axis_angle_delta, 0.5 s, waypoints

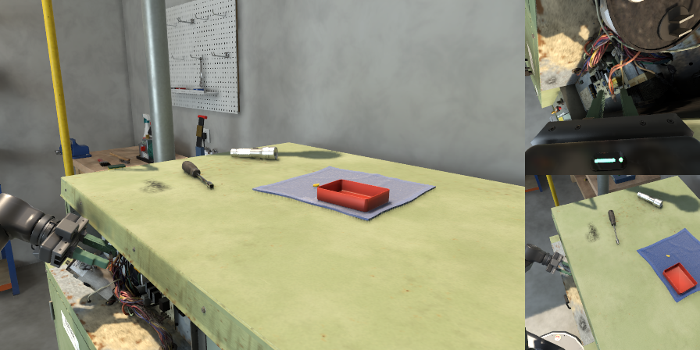R 37 480 1051, 89 11 -44, 4 95 32, 28. Camera 470 -278 1437, -11 96 -25, 99 11 -1

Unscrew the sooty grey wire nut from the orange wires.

position: -0.8 -0.3 -0.4; rotation: -0.74 0.01 0.67 8.2; gripper: 0.0
